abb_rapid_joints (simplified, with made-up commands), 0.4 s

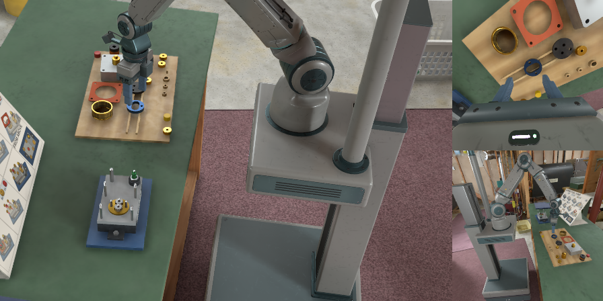R joints -18 36 -32 118 33 35 -16, 497 -59 84, 0 1 -100, -35 -94 -1, 62. Torso joints 511. Base. Camera 194 1416 1286, 2 -73 -68, -99 -10 8
MoveAbsJ [-17.9,35.7,-31.7,118.0,32.9,35.3,-16.4], v10, fine, tool0;
g_MoveTo 62.1;
Set_torso [511.0];
Set_base [0.0,0.0,0.0];

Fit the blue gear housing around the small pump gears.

MoveAbsJ [-14.6,37.2,-30.2,117.0,32.4,34.4,-21.2], v60, fine, tool0;
